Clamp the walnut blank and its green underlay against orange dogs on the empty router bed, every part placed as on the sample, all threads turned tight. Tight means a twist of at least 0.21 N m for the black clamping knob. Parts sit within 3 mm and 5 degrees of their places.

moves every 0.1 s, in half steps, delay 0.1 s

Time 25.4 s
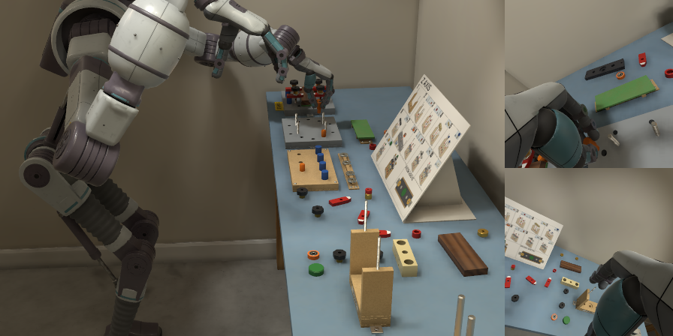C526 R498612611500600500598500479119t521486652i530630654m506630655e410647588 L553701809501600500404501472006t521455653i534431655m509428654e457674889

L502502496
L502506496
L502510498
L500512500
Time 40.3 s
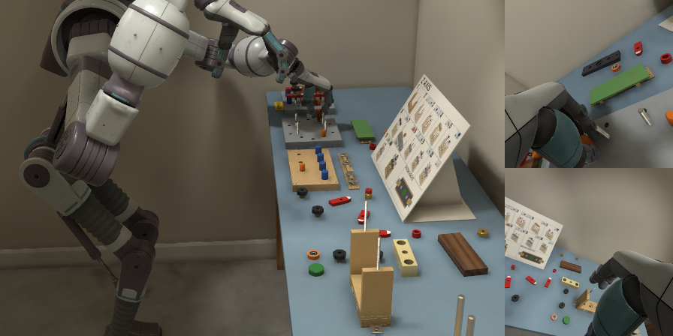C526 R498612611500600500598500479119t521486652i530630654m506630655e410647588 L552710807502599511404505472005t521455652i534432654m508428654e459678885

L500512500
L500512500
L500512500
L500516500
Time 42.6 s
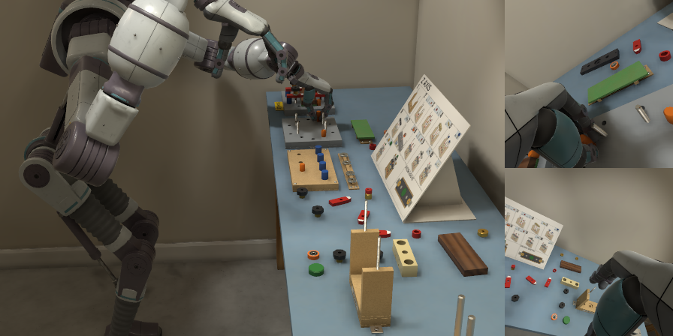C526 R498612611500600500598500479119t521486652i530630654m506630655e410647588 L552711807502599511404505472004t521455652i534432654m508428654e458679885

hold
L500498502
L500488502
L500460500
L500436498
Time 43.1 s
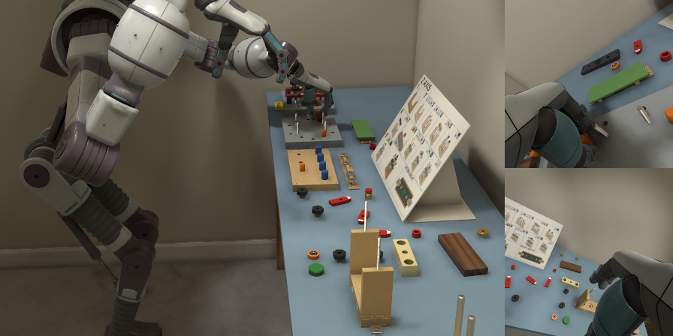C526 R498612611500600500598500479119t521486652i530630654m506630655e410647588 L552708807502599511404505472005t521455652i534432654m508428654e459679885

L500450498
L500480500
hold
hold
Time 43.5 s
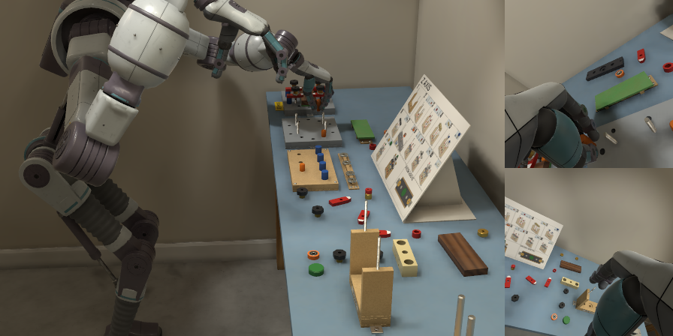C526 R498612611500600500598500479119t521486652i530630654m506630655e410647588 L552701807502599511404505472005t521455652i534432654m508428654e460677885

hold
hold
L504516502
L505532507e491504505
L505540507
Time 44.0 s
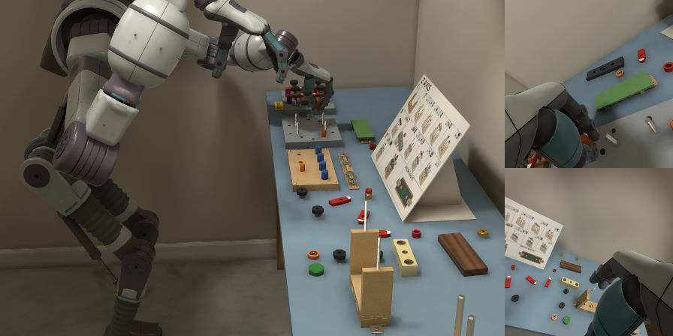C526 R498612611500600500598500479119t521486652i530630654m506630655e410647588 L553704807502599511404505472005t521455652i534432654m508428654e460677885

L504532502
L500522500
L498512500
hold
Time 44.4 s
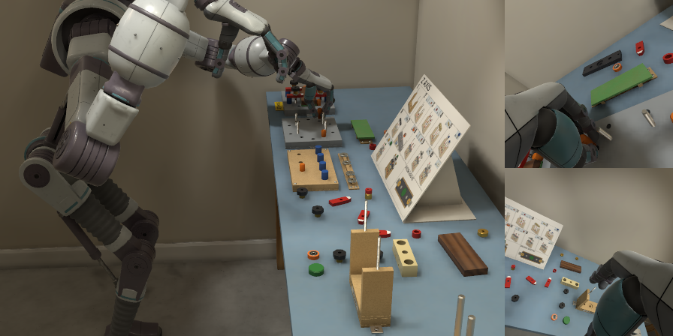C526 R498612611500600500598500479119t521486652i530630654m506630655e410647588 L553709808502599511404505472005t521455652i534432654m508428654e458679885

hold
hold
hold
L500502500
L500506500
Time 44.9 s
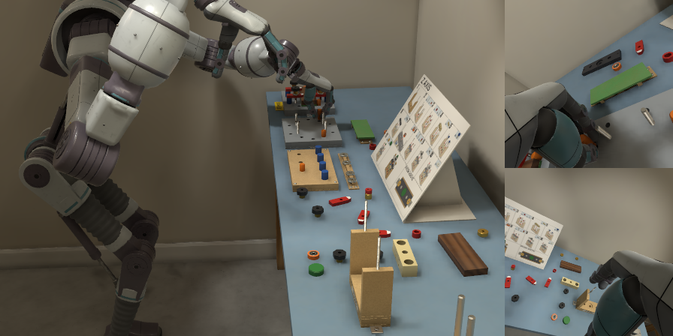C526 R498612611500600500598500479119t521486652i530630654m506630655e410647588 L553710808502599511404505472005t521455652i534432654m508428654e458679885

L500508500
L500508500
L500506500
L500506500
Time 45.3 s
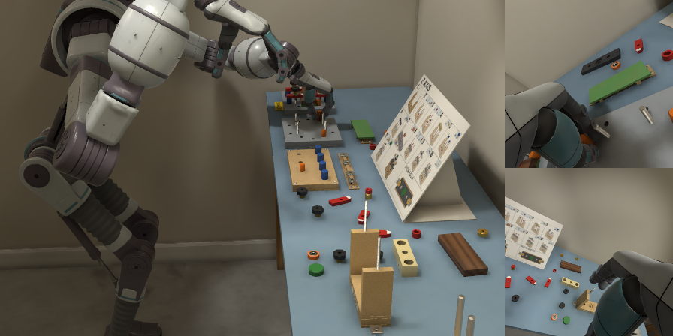C526 R498612611500600500598500479119t521486652i530630654m506630655e410647588 L553711808502599511404505472005t521455652i534432654m508428654e458679885

L500508500
hold
hold
hold
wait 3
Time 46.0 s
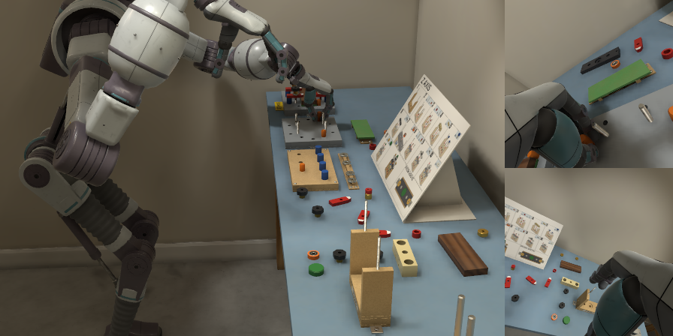C526 R498612611500600500598500479119t521486652i530630654m506630655e410647588 L553712808502599511404505472005t521455652i534432654m508428654e457680885

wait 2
L500500500t501496499i499502499m500502499
L500498500t500499500i500501500m500501500
Lt500501500i500499500m500499500
hold
Lt500501500i500499500m500499500
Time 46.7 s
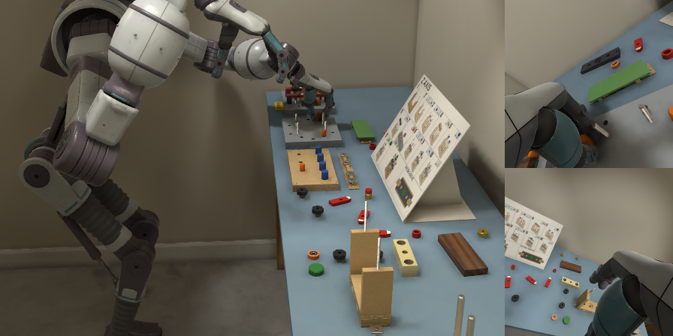C526 R498612611500600500598500479119t521486652i530630654m506630655e410647588 L553712808502599511404505472007t521456653i534431654m508427654e457680885

Lt500501500i500499500m500499500
Lt500504500i500495500m500495500
Lt500505500i500490500m500494500
hold
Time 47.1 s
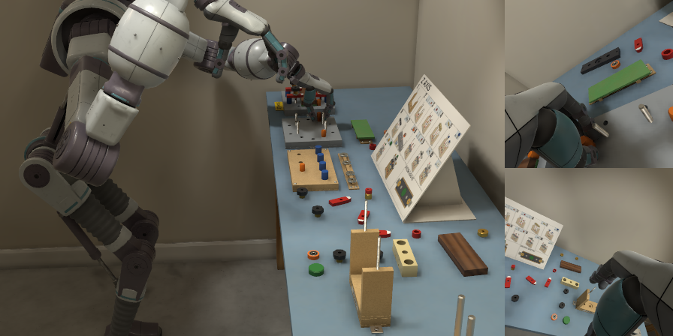C526 R498612611500600500598500479119t521486652i530630654m506630655e410647588 L553712808502599511404505472016t521460653i534426654m508422654e457680885

Li500496500m501499500
L500498500
L500486500
L502474500500500502500
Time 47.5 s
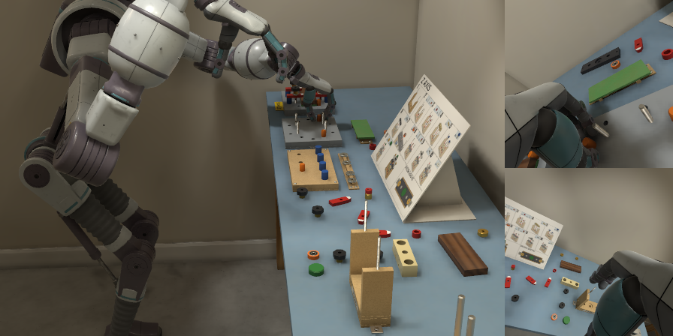C526 R498612611500600500598500479119t521486652i530630654m506630655e410647588 L553711808502599511404505472020t521462653i534422654m509421654e458679885

L502474500499500506500
L502482500497500510500
hold
L500496500
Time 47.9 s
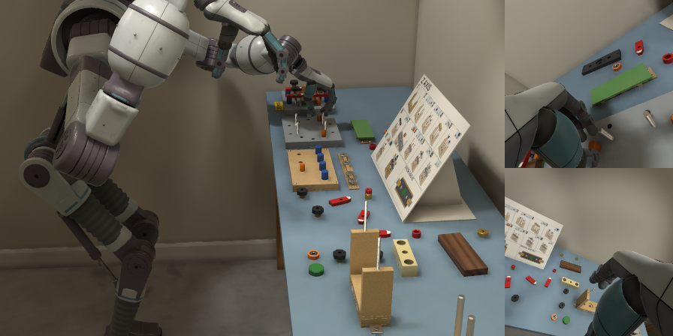C526 R498612611500600500598500479119t521486652i530630654m506630655e410647588 L553707808498600509404500472020t521462653i534422654m509421654e460678885

hold
hold
R500498500 L500498500
R500488500e502492500 L502488500e493512487
R498472500500500498500e502478502 L504470500e487518471
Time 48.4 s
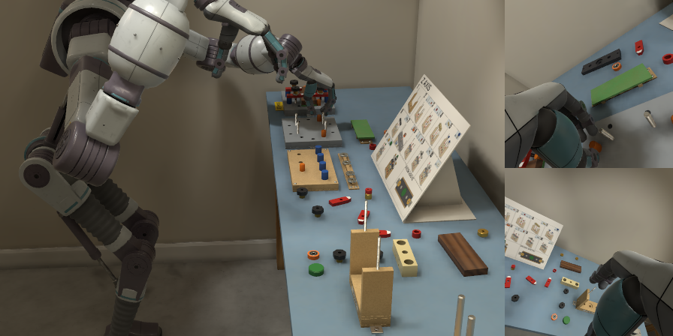C526 R498611611500600500598500479119t521486652i530630654m506630655e410646588 L553707808498600509404500472020t521462653i534422654m509421654e459679884

R496454500e502462502 L502452498500500498500e482512462
R496442500e500448500 L500438500e482502460
R496440500500500498500e498444500 L500438500e484492460
R498446500e496448500 L502446500e483484464
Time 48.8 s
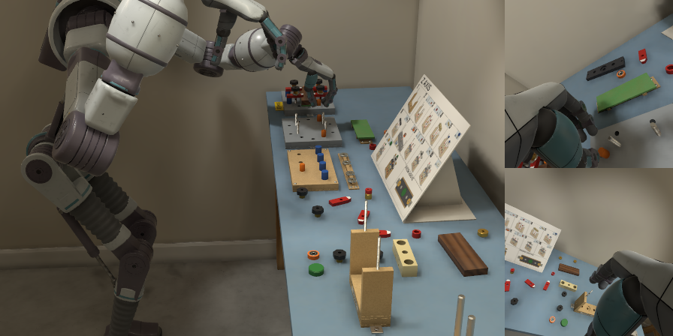C526 R497601611501600500598499479119t521486652i530630654m506630655e410636588 L554695808499600509404501472020t521462653i534422654m509421654e456679876

R500456500e496454502 L500456500e483476472
R500460500e494456501 L500458498e480474474
R500458500e492454503 L500460500e479474472
R500458500e492452503 L498462500e475480463
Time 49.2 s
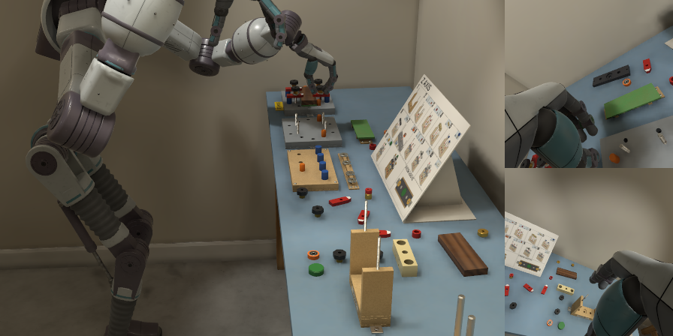C526 R497591611502600500598499479119t521486652i530630654m506630655e409627589 L554685808499600509404501472020t521462653i534422654m509421654e453674870

R502470500500500502500e490460503 L496476500e468486461
R506490501e491476505 L494496497500500502500e466498459
R508504501500500502500 L496512500e475510467
R506508501 Le488514483
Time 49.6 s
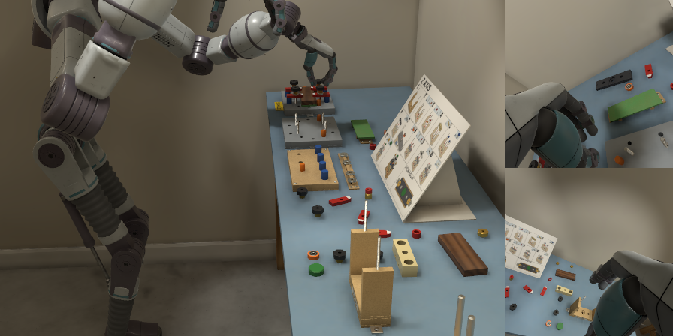C526 R498586611500600500598500479119t521486652i530630654m506630655e407621589 L553681808498600509404500472020t521462653i534422654m509421654e447673862

L500504500
hold
hold
hold
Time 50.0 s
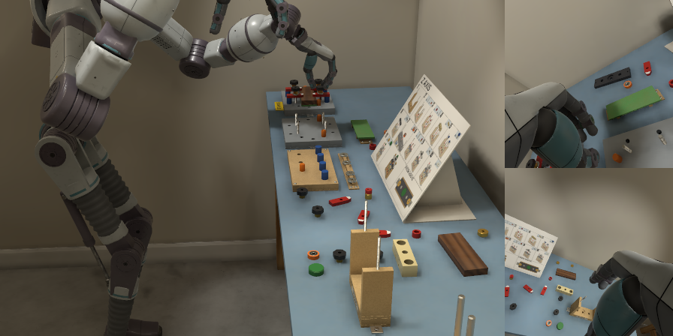C526 R498587611500600500598500479119t521486652i530630654m506630655e407621589 L553682808498600509404500472020t521462653i534422654m509421654e446674861

B501497500
B502494500
B503491500
B504488499
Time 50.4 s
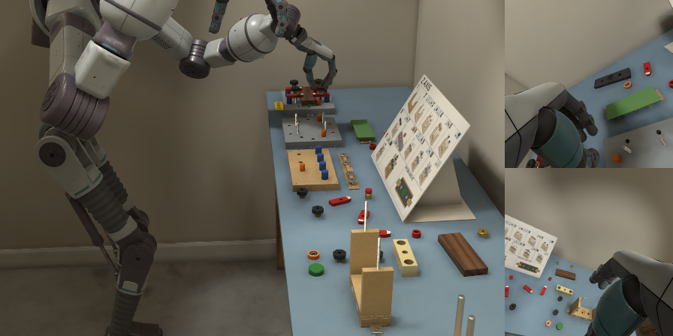C526 R499587610500600500598500479119t521486652i530630654m506630655e408621587 L554682807498600509404501472020t521462653i534422654m509421654e447674859

B505484499
B507481499
B508478500
L502500498 B508475499
